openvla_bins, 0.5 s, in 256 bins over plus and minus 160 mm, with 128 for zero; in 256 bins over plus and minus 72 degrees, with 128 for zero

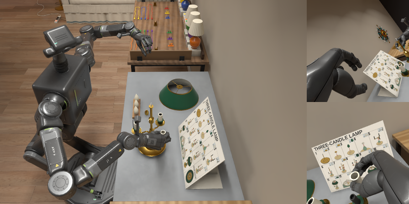R 47 157 1212, 33 -12 94, 92 26 -29, 19, tips 15 29 124, 23 62 125, 7 63 125, -10 43 56, -22 41 51. L -40 -300 1486, 40 92 5, -39 12 91, 40, tips 15 -19 125, 23 -74 126, 6 -74 125, -10 -40 66, -21 -39 60. Base. Camera 1197, 0 -73 -69

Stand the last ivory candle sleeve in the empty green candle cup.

122 124 135 127 128 128 11 128 128 128 128 128 128 128 128 128 128 128 128 128 128 128 128 128 128 128 128 128 106 128 128 128 128 128 128 128 128 128 128 128 128 128 128 128 128 128 128
